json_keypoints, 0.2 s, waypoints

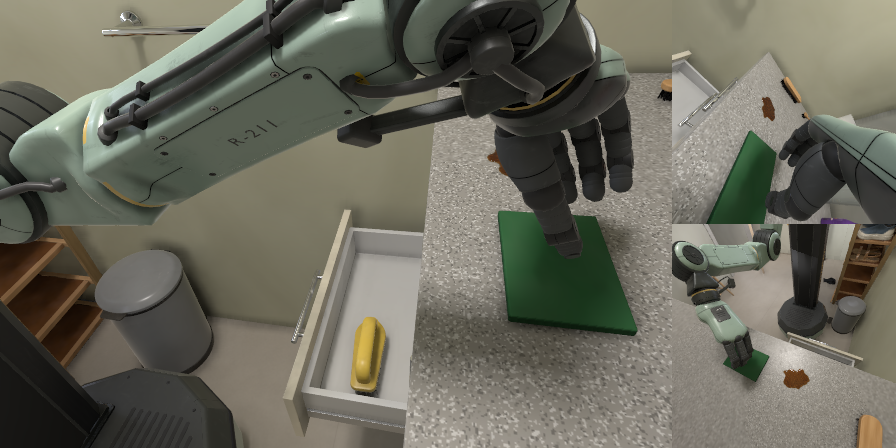R 803 104 985, 42 -5 -90, 24 97 6, 52, tips 19 20 149, 27 91 150, 5 91 150, -16 92 145. Camera 688 -217 1231, -22 73 -64, 97 22 -9
{"arm": {"points": [752.7, 110.4, 1093.2, 795.0, 69.7, 982.6, 812.0, 139.2, 986.7], "thumb": [19.4, 20.5, 148.8], "index": [27.1, 91.2, 150.1], "middle": [5.3, 91.3, 149.8], "ring": [-16.1, 92.2, 145.5]}}

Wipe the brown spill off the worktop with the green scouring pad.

{"arm": {"points": [757.5, 111.8, 1069.0, 799.9, 71.0, 958.4, 817.0, 140.7, 962.6], "thumb": [19.5, 20.1, 148.9], "index": [27.1, 91.4, 150.1], "middle": [5.3, 91.4, 149.9], "ring": [-16.1, 92.1, 145.4]}}
